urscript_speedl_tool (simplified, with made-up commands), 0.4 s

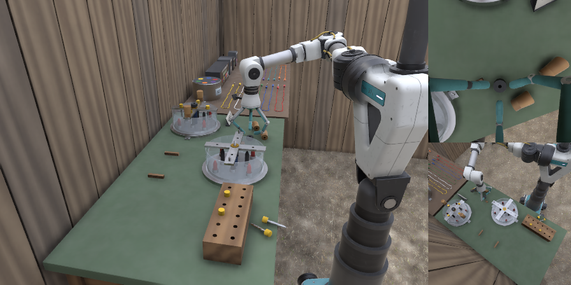R 143 610 1248, 0 100 0, 93 0 38, 44, tips 0 -29 167, 25 14 167, -24 14 167. Base. Camera 625, -1 45 89, 100 2 0

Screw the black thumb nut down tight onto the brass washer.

speedl(in_tool([0.000, 0.001, 0.052, 0.00, 0.00, 0.00]), a=5)
rq_move(191)
set_thumb([0.000, 0.000, 0.000])
set_index([0.000, 0.000, 0.000])
set_middle([0.000, 0.000, 0.000])
set_base([0.000, 0.000, 0.000])
